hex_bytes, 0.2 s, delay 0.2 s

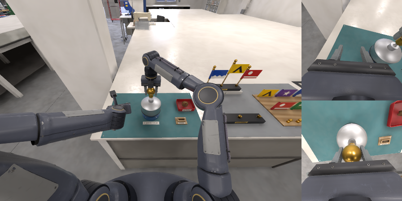R 2 453 516, 0 100 0, 100 0 -5, 53. L -172 462 419, -18 57 80, 98 0 21, 56. Base. Head 0 45. Camera 664, 0 71 71, 100 0 0

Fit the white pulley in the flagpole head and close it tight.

80A8048358008008009C98008008008008008007E3800800800800800
